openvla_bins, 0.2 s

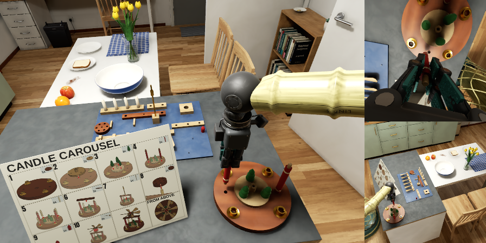R 133 106 640, 4 73 69, 0 69 -73, 14. Base. Camera 698, -4 -73 -69

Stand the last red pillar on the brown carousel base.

130 141 128 128 128 128 23 128 128 128
